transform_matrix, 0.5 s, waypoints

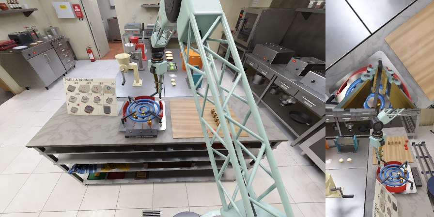R 913 218 168, -2 -2 -100, -71 -70 3, 11. Camera 64 209 725, 74 -2 -67, -3 -100 0
matrix: 0.703 -0.711 -0.016 0.913 -0.711 -0.703 -0.021 0.218 0.004 0.027 -1.000 0.168; gripper: 0.011

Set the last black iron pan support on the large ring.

matrix: 0.703 -0.711 0.002 0.914 -0.711 -0.703 -0.004 0.219 0.004 0.002 -1.000 0.158; gripper: 0.000
